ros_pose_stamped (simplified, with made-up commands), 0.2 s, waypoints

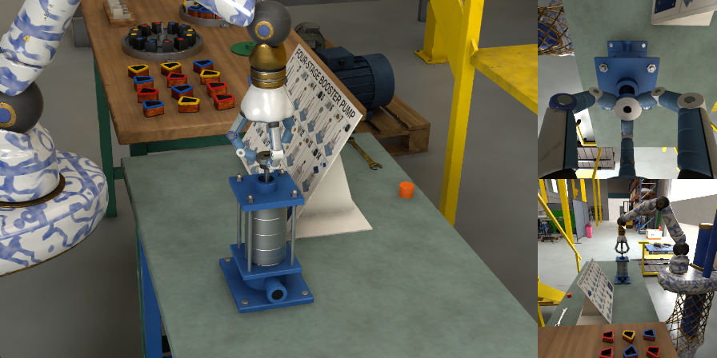R 417 -291 256, 1 1 -100, 71 -70 0, 30, tips 0 -24 132, 21 10 132, -20 11 131. Base. Camera -295 -1477 958, 46 76 -47, 86 -51 2
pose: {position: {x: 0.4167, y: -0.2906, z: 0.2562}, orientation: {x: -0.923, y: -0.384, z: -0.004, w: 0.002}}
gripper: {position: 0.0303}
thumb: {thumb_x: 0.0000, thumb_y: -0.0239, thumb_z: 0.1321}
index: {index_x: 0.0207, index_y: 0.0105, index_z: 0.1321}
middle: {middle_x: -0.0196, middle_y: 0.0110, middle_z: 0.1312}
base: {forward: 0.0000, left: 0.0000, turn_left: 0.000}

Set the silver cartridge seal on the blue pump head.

pose: {position: {x: 0.4167, y: -0.2906, z: 0.2362}, orientation: {x: -0.924, y: -0.381, z: 0.005, w: 0.022}}
gripper: {position: 0.0159}
thumb: {thumb_x: 0.0000, thumb_y: -0.0131, thumb_z: 0.1261}
index: {index_x: 0.0061, index_y: 0.0008, index_z: 0.1235}
middle: {middle_x: -0.0065, middle_y: 0.0041, middle_z: 0.1233}
